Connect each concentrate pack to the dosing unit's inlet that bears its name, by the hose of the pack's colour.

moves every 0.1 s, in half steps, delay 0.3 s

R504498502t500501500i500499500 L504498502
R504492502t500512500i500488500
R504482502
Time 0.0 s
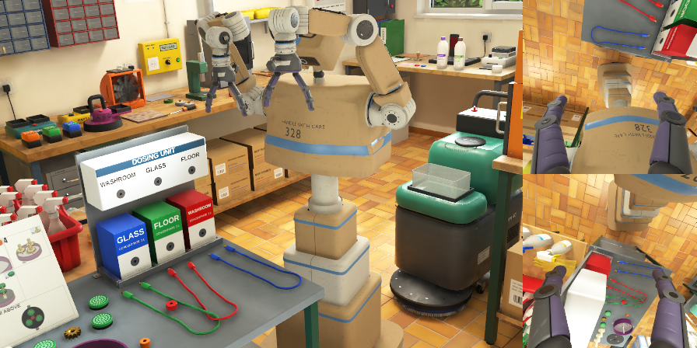C520 R468602697500600500583500444126t500426646i500574647e460541752 L517588644500600500417500556126t500575646i500426647e573542674

R504482500t500511499i500489499
R504490500t500507499i500490499
Rt500506500i500489500
Rt500505500i500488500
Rt500506500i500488500
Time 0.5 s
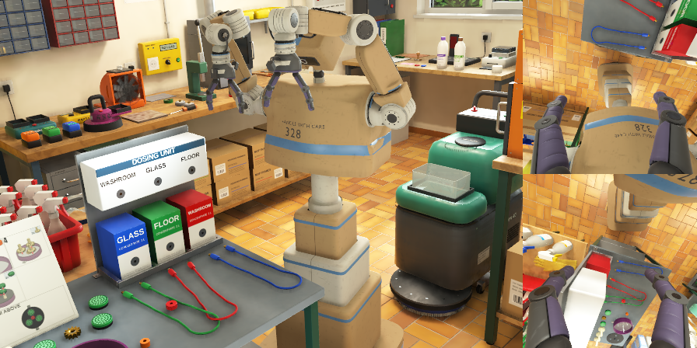C520 R468600697500600500583500444102t500440646i500559647e463540752 L517588644500600500417500556126t500575646i500426647e573542674

Rt500507500i500488500
Rt500508500i500488500
R505496503t500508500i500488500
Rt500508500i500488500
Rt500508500i500488500
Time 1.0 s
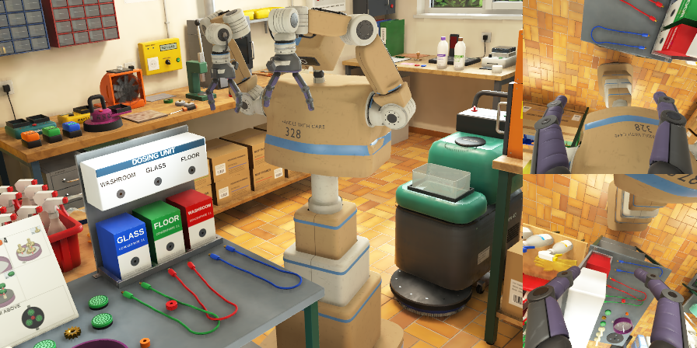C520 R468600697500600500583500444078t500449646i500543647e463539752 L517588644500600500417500556126t500575646i500426647e573542674

Rt500508500i500488500
R504498500t500511500i500495500
Rt500512500i500495500
Rt500512500
Rt500501500i500496499
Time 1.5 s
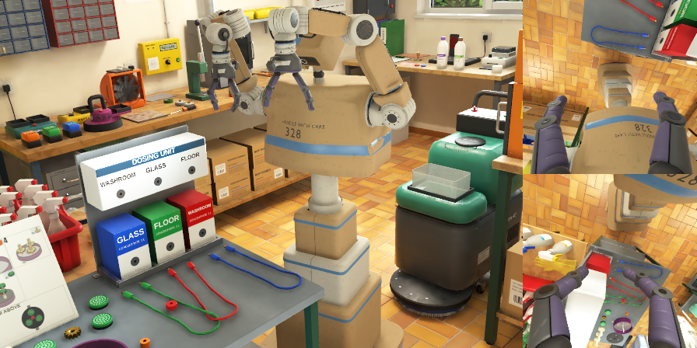C520 R468599697500600500583500444048t500461646i500526647e464539752 L517588644500600500417500556126t500575646i500426647e573542674

Rt500511496i500480493
R504492502t500504499i500494498 L504492500e504494495
R504482502t500517495i500480492e504482502 L504482500e510480492
R504470502t500498502i500507503e504470502 L504470502e510468492
R504460502t500497502i500511504e503462497 L504460502e508460493
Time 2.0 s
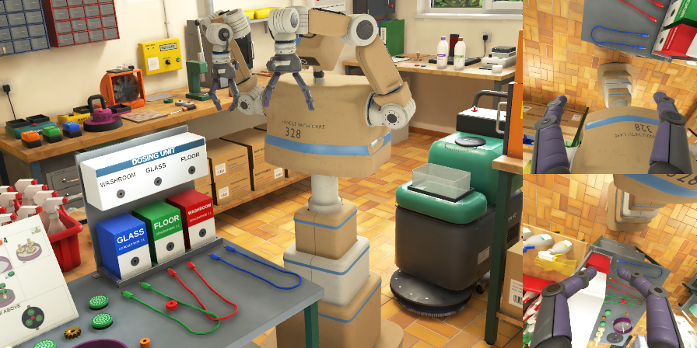C520 R468599697500600500583500444022t500475644i500514644e464539752 L517588644500600500417500556126t500575646i500426647e573542674

R504450502e509456495 L504450502e505458494
R504446502i500509502e515454496 L504446502e503458493
R504450502e509456495 L504450500e503458495
R504456500e500458496 L504458500e503458495
R503454499e502458496 L502456501e503458495
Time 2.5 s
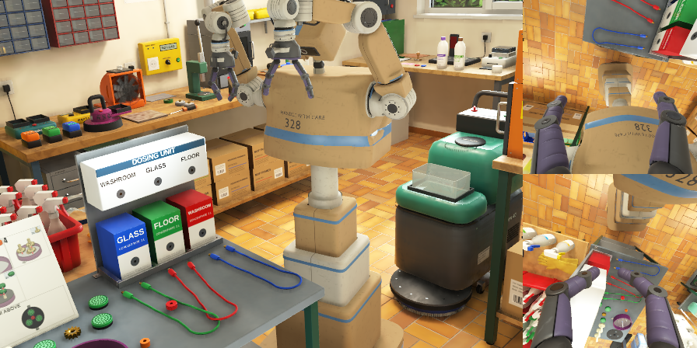C520 R468588697500600500583500444028t500477646i500521646e466528753 L517576644500600500417500556126t500575646i500426647e576531672

R502454501e503458497 L502456501e500460496
R504456502e502458496 L504456500e500460496
R504460502e497462497 L504460502e503460495
R504460502e497462497 L504460502e503460495
R504458502e499460497 L504458502e500460496
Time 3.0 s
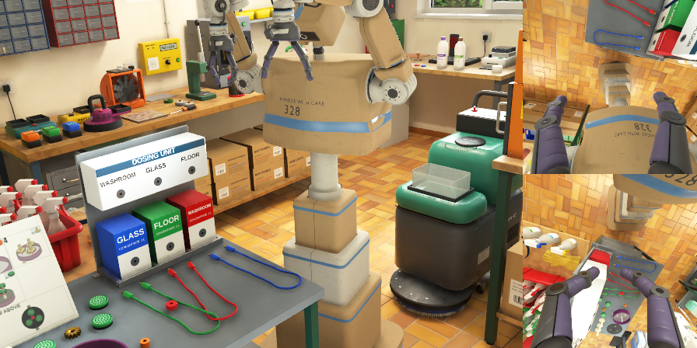C520 R468576697500600500583500444030t500476646i500523647e467517752 L517564644500600500417500556126t500575646i500426647e577519672

R504456502e502458496 L504456500e500460496
R504456502e502458496 L504456502e500460496
R504458502e499460497 L504458502e500460496
R502458501e499460497 L504458502e500460496
R502460501e497462497 L502460501e500462496
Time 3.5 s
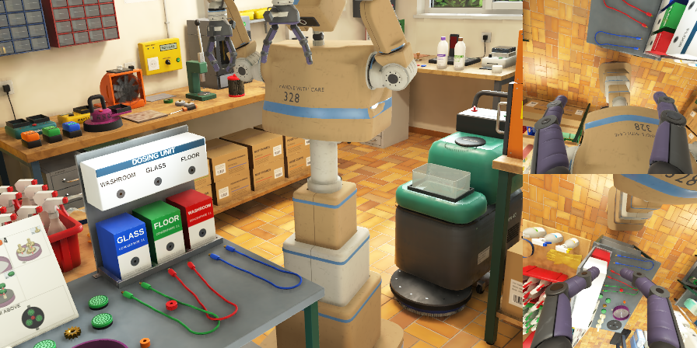C520 R468565697500600500583500444030t500476646i500523647e467505752 L517553644500600500417500556126t500575646i500426647e578508671

R504466500e491464496 L502466501e500462496
R504476500e486470498 L504474502e501466498
R504486502e490484498 Le501482498
hold
hold
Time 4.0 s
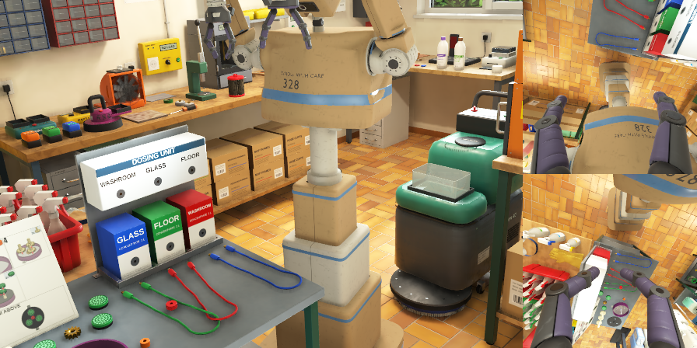C520 R468556697500600500583500444030t500476646i500523647e466497752 L517544644500600500417500556126t500575646i500426647e578499670

L504496500
hold
hold
B501502499
B502507498
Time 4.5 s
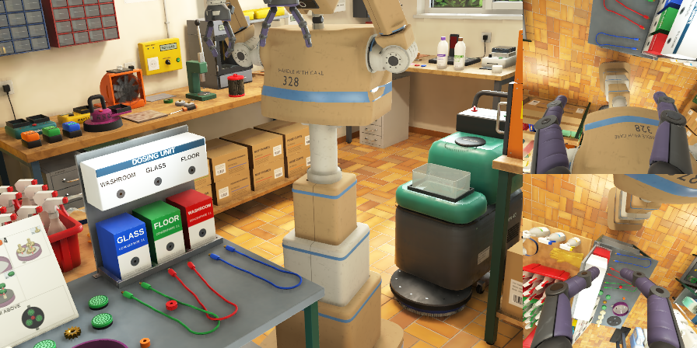C520 R468555697500600500583500444030t500476646i500523647e465495752 L517544644500600500417500556126t500575646i500426647e578496670

B504514497
B506520495
B509525493
B511531492
B512537491
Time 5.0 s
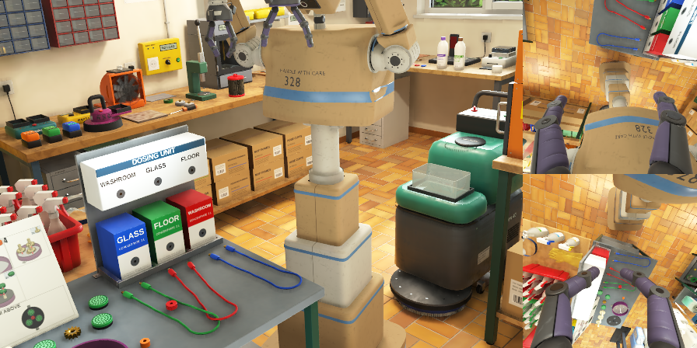C520 R471555694500600500582500443030t500476646i500523647e469495748 L519544640500600500417500556126t500575646i500426647e582496665

B513542489
B515546488
B517551487
B518555485
B519558484
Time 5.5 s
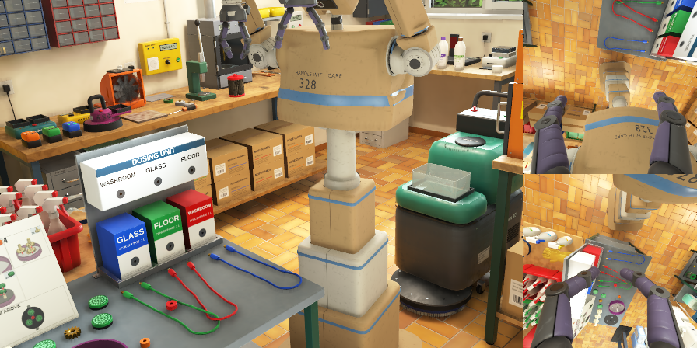C520 R484555679500600500580500440030t500476646i500523647e483495734 L529544624500600500420500560126t500575646i500426647e593496647

B521561484
B522563484
B522566483
B522568482
B523568482
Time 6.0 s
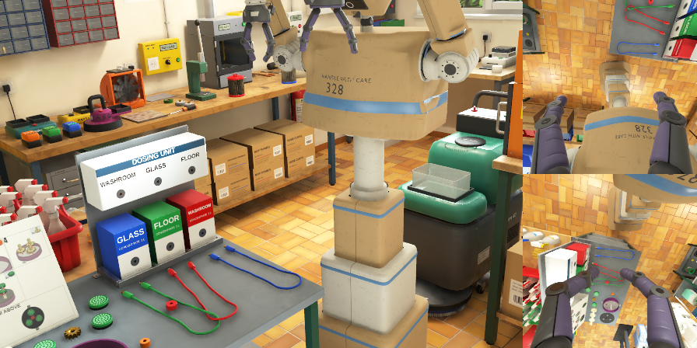C520 R502555656500600500576500435030t500476646i500523647e504495711 L544544598500600500423500564126t500575646i500426647e608496617

B523569482
B523568482
B523567483
B523567483
B522565483
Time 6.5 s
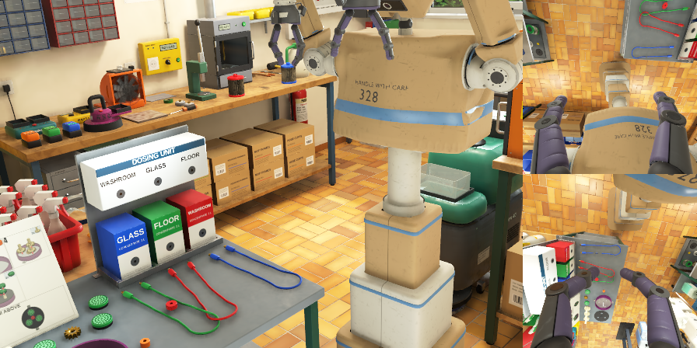C520 R521555627500600500572500430030t500476646i500523647e527495683 L559544566500600500428500569126t500575646i500426647e624496582

B521563483
B519560484
B519557485
B517551487
B516548488
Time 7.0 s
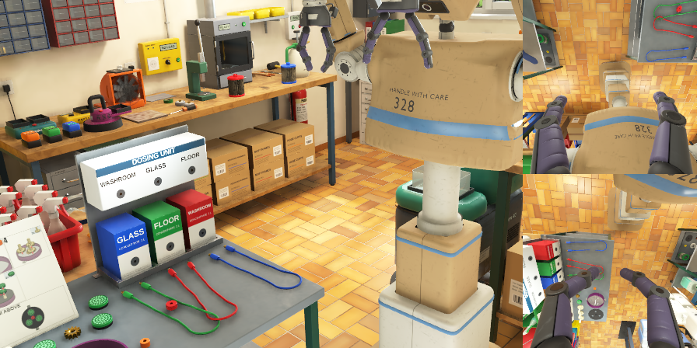C520 R535555602500600500568500426030t500476646i500523647e543495660 L570544539500600500432500573126t500575646i500426647e635496554

B514543489
B513538490
B511533491
B509528492
B507522494
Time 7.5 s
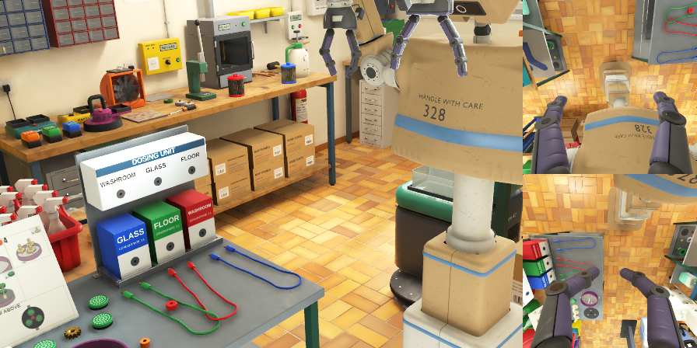C520 R547555579500600500564500423030t500476646i500523647e560495633 L579544514500600500436500577126t500575646i500426647e645496522

B505515496
B503510498
hold
hold
hold
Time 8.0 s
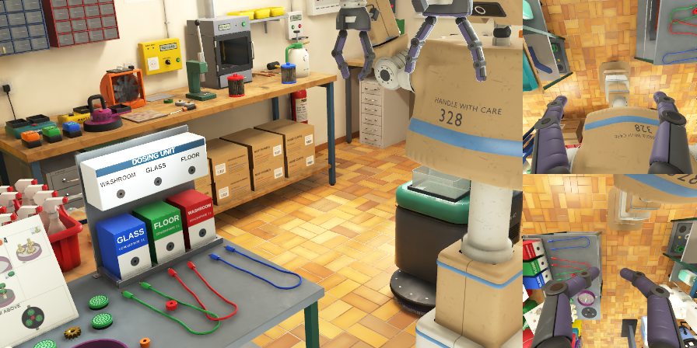C520 R552555570500600500562500422030t500476646i500523647e565495624 L582544504500600500438500578126t500575646i500426647e649496511

hold
hold
hold
hold
hold
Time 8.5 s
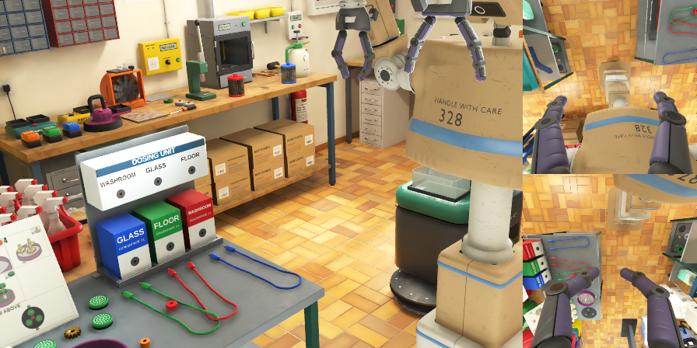C520 R551555570500600500562500422030t500476646i500523647e565495624 L582544505500600500438500578126t500575646i500426647e649496511

hold
B501500500
B504500500
B508500500
B513500500
B517500501
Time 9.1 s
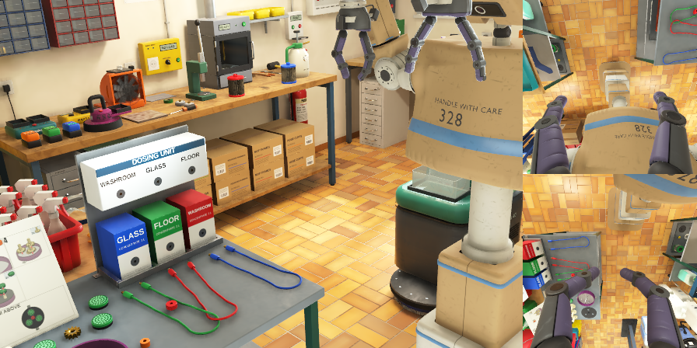C520 R551555570500600500562500422030t500476646i500523647e564495623 L581544505500600500438500578126t500575646i500426647e648496511

B521500501
B525500500
B529500500
B532500501
B535500501
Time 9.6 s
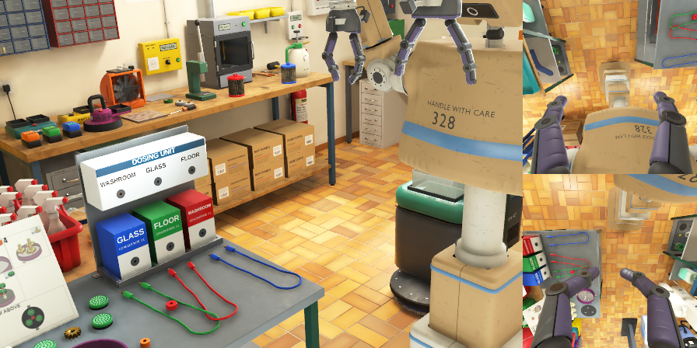C520 R543555563500600500562500422030t500476646i500523647e556495617 L573544498500600500437500578126t500575646i500426647e640497504

B538500501
B541500501
B543500501
B544500501
B544500501
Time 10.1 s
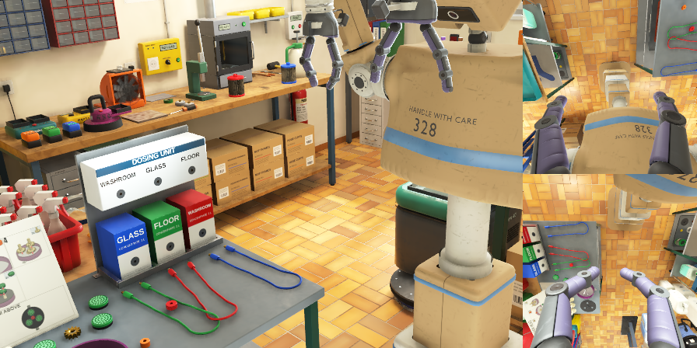C520 R528555551500600500562500422030t500476646i500523647e541495604 L558544485500600500437500578126t500575646i500426647e625497492

B545499501
B546499501
B547500501
B546500501
B545500501
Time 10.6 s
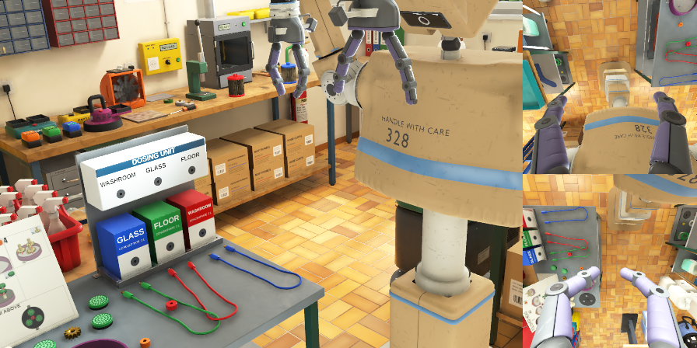C520 R508555535500600500563500422030t500476646i500523647e521495589 L539544470500600500437500578126t500575646i500426647e606496477

B542500501
B542500501
B540500501
B537500501
B533500501
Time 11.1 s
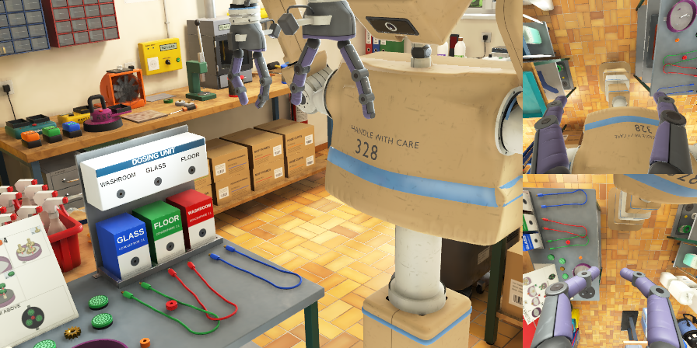C520 R491555521500600500563500422030t500476646i500523647e506495576 L522544455500600500437500577126t500575646i500426647e591496464

B530500500
B528500500
B524500501
B520500501
B516500500
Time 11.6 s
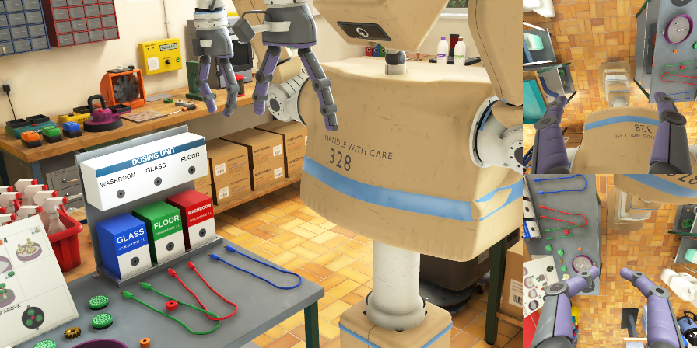C520 R475555507500600500563500423030t500476646i500523647e488495562 L506544442500600500436500577126t500575646i500426647e573496450

B511500500
B507500500
hold
hold
hold
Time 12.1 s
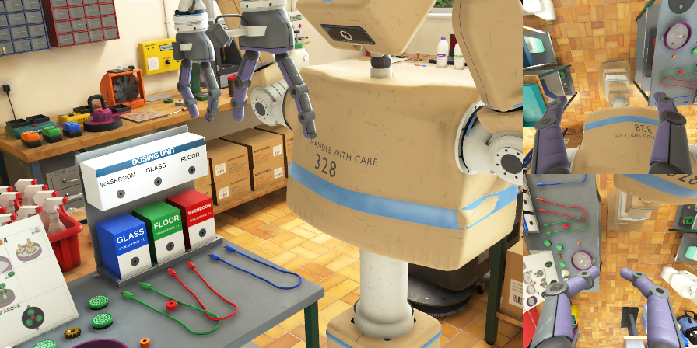C520 R469555502500600500563500423030t500476646i500523647e482495556 L500544437500600500436500577126t500575646i500426647e567496445

hold
R500502496
R498508495499498497500
R497514492498498495500
R494518489499498493500
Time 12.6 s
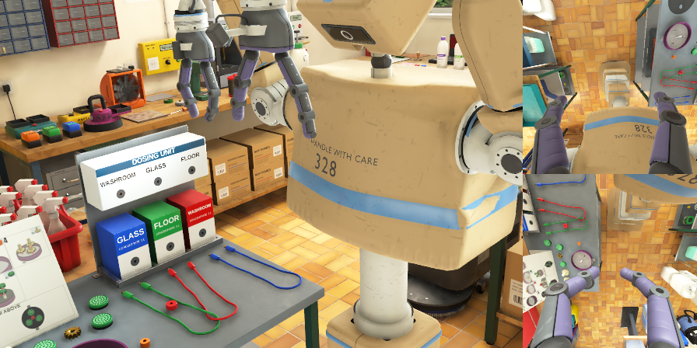C520 R469555502500600500563500423030t500476646i500523647e481495556 L500544437500600500436500577126t500575646i500426647e567496445

R492524488498496490500e458520487
R491530485496496489500e444528487
R488538479495496487500e439534489
R487544476494498484500e436542490
R487550476492500483500e431552492
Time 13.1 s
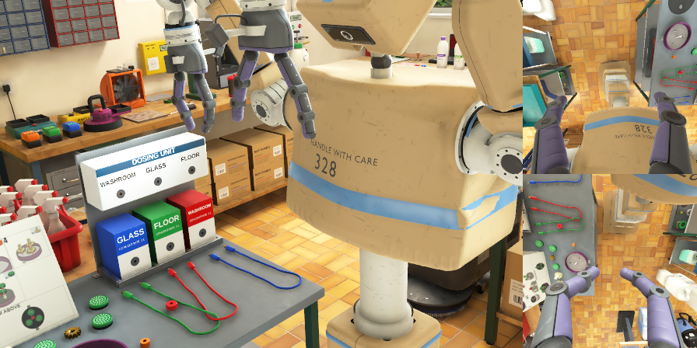C520 R467561499507600499565494424030t500476646i500523647e475498555 L500544437500600500436500577126t500575646i500426647e567496445

R487554476491504482500e429560496
R487560476490506480500e428570500
R486566478488510479500e429578505
R483570479489514477500e435586512
R482574483489518477500e441594517
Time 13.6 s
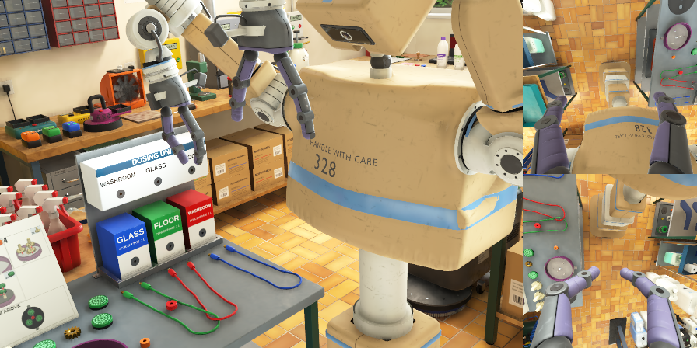C520 R462577492525596491562477425030t500476646i500523647e452515553 L500544437500600500436500577126t500575646i500426647e567496445

R479578488489524477500e449600525
R477582494490530480500e458604534
R473588501491536481500e469606543
R468592512495540482500e481602551
R462594524499544484500e495596555
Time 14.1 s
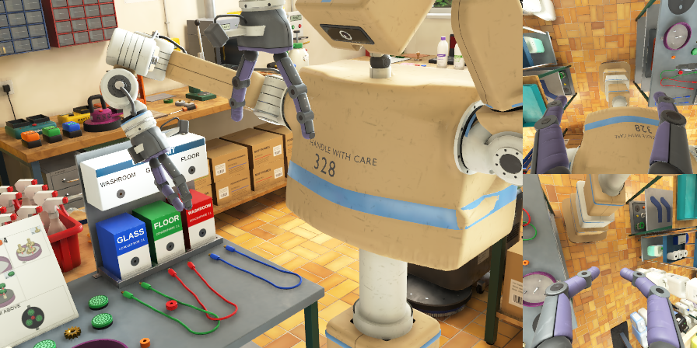C520 R457596487541588477542459419030t500476646i500523647e440535557 L500544437500600500436500577126t500575646i500426647e567496445

R461598537502548486500e504592563
R460602552507550490500e516580569
R460600567511550494500e521564569
R462598582516548499500e528550568
R465596594521546503500e532538565
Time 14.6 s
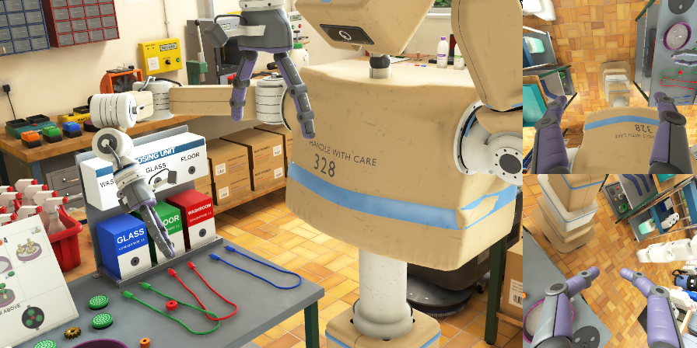C520 R445626495540581457495455411030t500476646i500523647e437566576 L500544437500600500436500577126t500575646i500426647e568496445

R472588604523542506500e535526562
R475580612525538512500e538512561
R478570620529534513500e535500554
R480556621531530514500e530490545
R481544621530528516500e530488540
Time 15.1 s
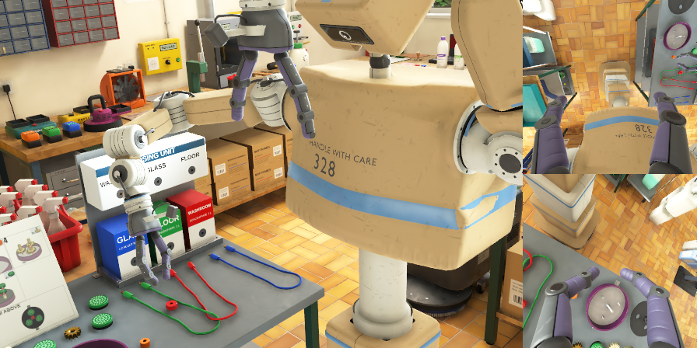C520 R434652521519590461459471414030t500476646i500523647e446575594 L500544437500600500436500577126t500575646i500426647e567496445

R486532617530524516500
R488520611530518516500
R488510602530514516500
R489504596528512515500
R490496584524510515500
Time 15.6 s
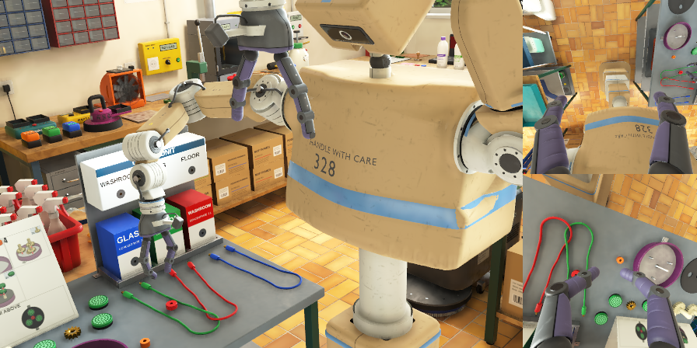C520 R428664555499599485441488420030t500476646i500523647e454569605 L500544437500600500436500577126t500575646i500426647e567496445

R491492573522508515500
R492490560521504512500e502478501 Le496502498
R493488549517502510500
R493488539514502509500
R496488529510502507500
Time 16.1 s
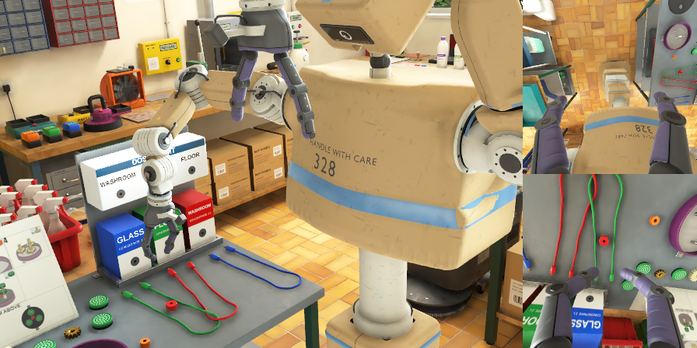C520 R424664576486599506435496424030t500476646i500523647e457564608 L500544437500600500436500577126t500575646i500426647e567496445

R500492520507502503500
R501494512505500503500
hold
hold
hold
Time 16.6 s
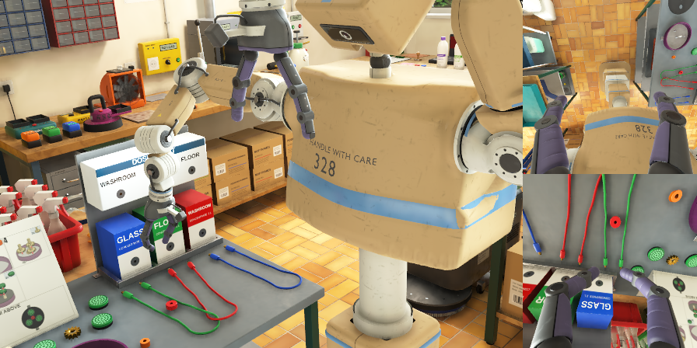C520 R422662585481597517435500424030t500476646i500523647e457559608 L500544437500600500436500577126t500575646i500426647e567496444

hold
hold
R503496497
hold
R503496499
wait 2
R497508505501500503500
R491522514504500506500
R485544524507500510500
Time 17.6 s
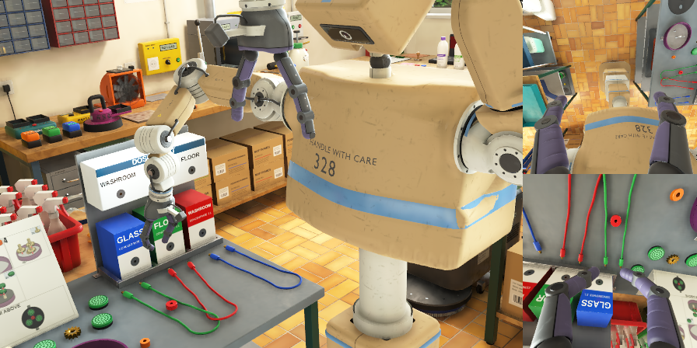C520 R422662585481597517435500424030t500476646i500523647e457560608 L500544437500600500436500577126t500575646i500426647e567496444

R477564531510500511500
R472578538511502514500
R468582540512502517500
R471578539512500517500
R474570537513500515500
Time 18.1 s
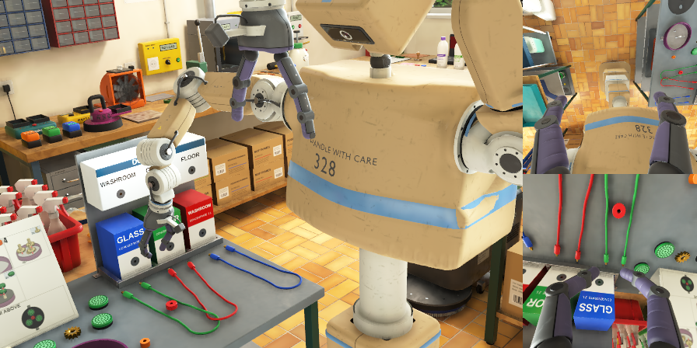C520 R417674591474594523434500424030t500476646i500523647e456571607 L500544437500600500436500577126t500575646i500426647e567496444

R481552527508500510500
R490532517504500506500
R496514509
hold
hold
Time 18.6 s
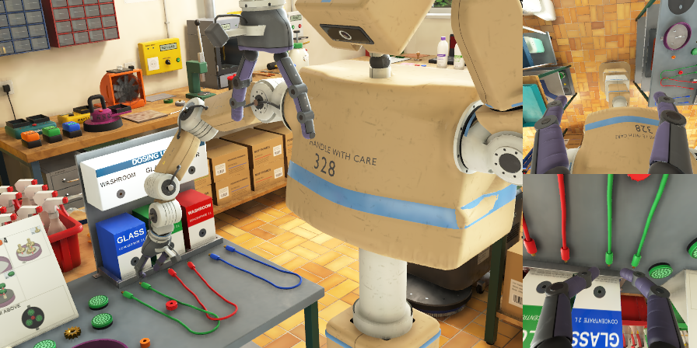C520 R409693600465588532434500425030t500476646i500523647e458587604 L500544437500600500436500577126t500575646i500426647e567496444

hold
hold
R498504504
R493514510
R487524514
R485530513500498500500
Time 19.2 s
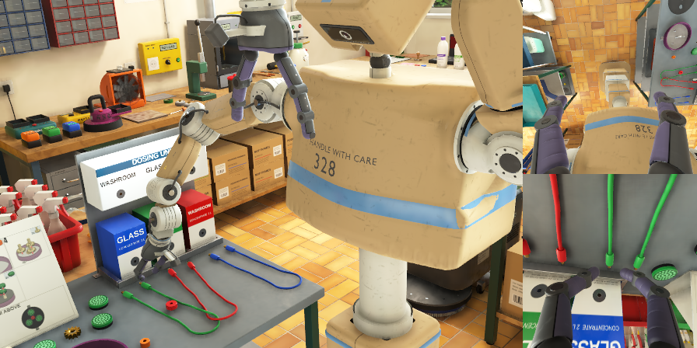C520 R408695601464588532434500425030t500476646i500523647e458588604 L500544437500600500436500577126t500575646i500426647e567496444

R491528509
R497524505
R502518501
R504512500t500505500i500495500
R503508499
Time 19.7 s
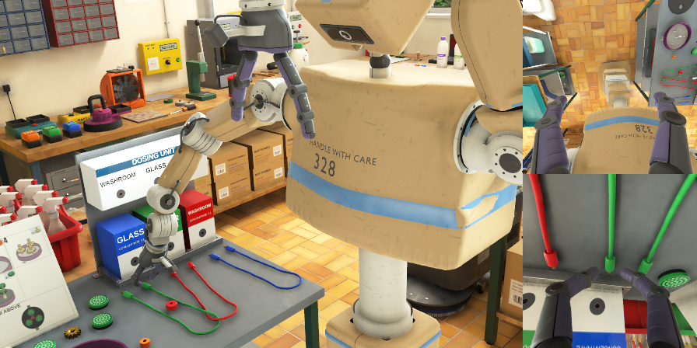C520 R405703604464588532434500425030t500476646i500523647e459595600 L500544437500600500436500577126t500575646i500426647e567496444

R503506499
R505506498t500504500i500495500
Rt500505500
Ri500495500
Rt500505500i500495500
